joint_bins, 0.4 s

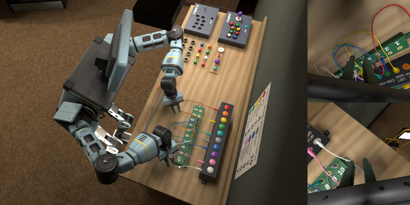R joints 140 37 -115 108 -103 84 -74, 558 -238 121, 36 -32 -88, -60 -80 5, 21. L joints 131 35 -104 121 -106 65 35, 490 78 101, 37 -22 -90, 79 59 18, 20. Torso joints 400. Base. Camera 612 -593 1396, -18 45 -87, 93 36 -1

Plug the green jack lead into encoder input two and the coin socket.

133 131 120 161 134 158 205 48 140 139 120 140 163 158 78 47 129 128 128 128
